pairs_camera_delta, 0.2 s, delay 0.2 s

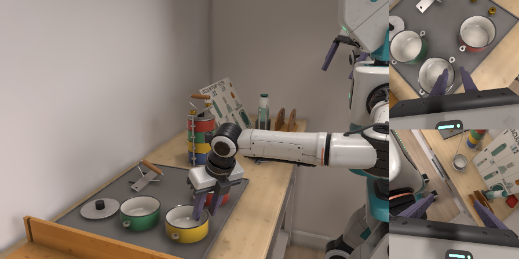R 591 -238 1325, -37 90 23, -46 -40 80, 128. L 26 222 858, -17 77 61, 89 -15 44, 38. Base. Camera 1376, -2 -95 -30

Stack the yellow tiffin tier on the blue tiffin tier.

R: position x=+0 y=+0 z=+0 | L: position x=+0 y=+5 z=+1 rotation rx=+0.0 ry=+0.0 rz=+0.1 grip=-38
